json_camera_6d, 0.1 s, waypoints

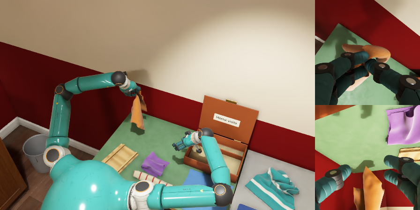R 121 203 1535, -46 26 85, -68 50 -53, 45, tips 0 -31 145, 12 30 146, -12 31 147. L -128 -70 1602, 27 26 93, 95 -23 -21, 0, tips 0 5 145, 12 -7 146, -12 -7 147. Base. Camera 1336, 0 -75 -66
{"right": {"position": [0.121, 0.203, 1.535], "rotation": [0.563, 0.825, 0.055, -0.685, 0.502, -0.528], "gripper": 0.045, "thumb": [0.000, -0.031, 0.145], "index": [0.012, 0.030, 0.146], "middle": [-0.012, 0.031, 0.147]}, "left": {"position": [-0.128, -0.070, 1.602], "rotation": [-0.162, -0.939, 0.305, 0.951, -0.231, -0.208], "gripper": 0.000, "thumb": [0.000, 0.005, 0.145], "index": [0.012, -0.007, 0.146], "middle": [-0.012, -0.007, 0.147]}, "base": [0.000, 0.000, 0.000]}

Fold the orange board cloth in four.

{"right": {"position": [0.113, 0.199, 1.545], "rotation": [0.558, 0.825, 0.087, -0.663, 0.506, -0.552], "gripper": 0.044, "thumb": [0.000, -0.031, 0.145], "index": [0.012, 0.030, 0.146], "middle": [-0.012, 0.031, 0.147]}, "left": {"position": [-0.133, -0.069, 1.603], "rotation": [0.060, -0.961, 0.269, 0.966, -0.012, -0.258], "gripper": 0.000, "thumb": [0.000, -0.012, 0.136], "index": [0.012, 0.005, 0.140], "middle": [-0.012, 0.007, 0.140]}, "base": [0.000, 0.000, 0.000]}
